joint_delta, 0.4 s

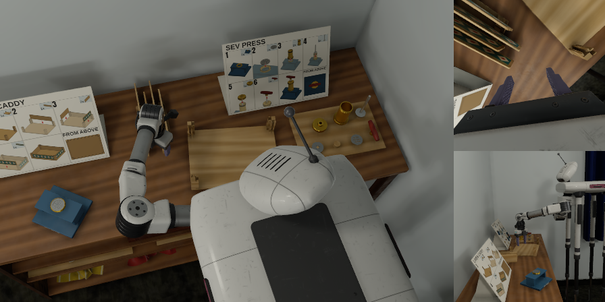R joints -89 108 97 116 76 76 24, 616 224 157, 0 0 -100, -75 -66 0, 68. Torso joints 670. Base. Camera -166 280 1714, 40 -16 -90, -30 -95 4

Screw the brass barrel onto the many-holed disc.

R620505478566500502133500 B500500500
